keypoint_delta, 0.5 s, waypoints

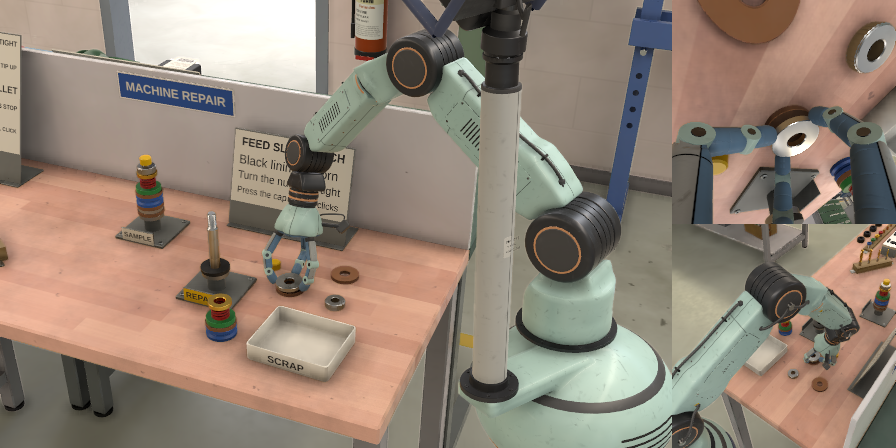R -80 980 1466, -14 93 -33, -34 -36 -87, 43, tips 0 -16 133, 33 18 149, -31 16 149. Base. Camera 1000, 0 50 86, 100 -1 0

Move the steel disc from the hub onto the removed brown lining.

R500507500499497496502501504t500501500i506504500m493504500 B500500500
